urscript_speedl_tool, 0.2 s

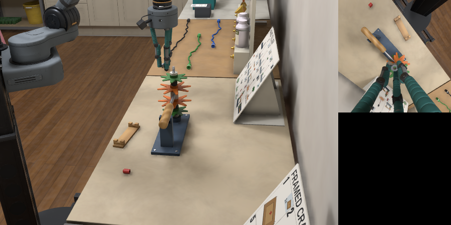R -37 527 1392, -1 100 0, -99 -1 16, 21. Base. Camera 792, -2 46 89, 100 4 0

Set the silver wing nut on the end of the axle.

speedl(in_tool([-0.170, -0.090, -0.004, 0.00, 0.01, -0.32]), a=5)
rq_move(229)
set_base([0.000, 0.000, 0.00])
